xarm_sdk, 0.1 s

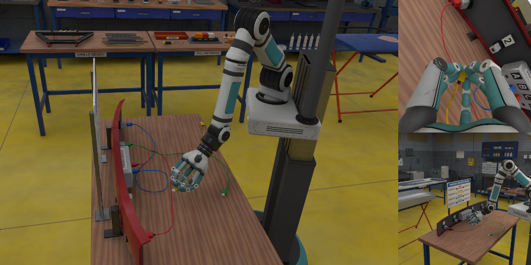R 416 440 101, 52 55 -65, 55 -80 -24, 18, tips 0 -18 143, 13 -4 141, 9 12 141, -7 18 143, -16 -10 143. Base. Camera 311 1441 910, 4 -87 -50, -99 -8 7
arm.set_servo_cartesian([415.5, 440.1, 101.4, -160.1, -45.9, 19.6])
arm.set_gripper_position(98)
arm.move_thumb(0.0, -17.8, 143.0)
arm.move_index(13.2, -4.3, 140.9)
arm.move_middle(8.6, 11.7, 141.3)
arm.move_ring(-7.3, 17.5, 143.1)
arm.move_little(-15.9, -9.9, 142.7)
base.move(0.0, 0.0, 0.0)

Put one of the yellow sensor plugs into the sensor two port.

arm.set_servo_cartesian([439.9, 448.7, 99.3, -160.2, -45.9, 6.7])
arm.set_gripper_position(77)
arm.move_thumb(0.0, -17.6, 142.5)
arm.move_index(13.6, -4.8, 140.6)
arm.move_middle(9.2, 12.3, 141.1)
arm.move_ring(-8.4, 11.1, 140.7)
arm.move_little(-12.8, -4.3, 140.5)
base.move(0.1, 0.1, 0.0)
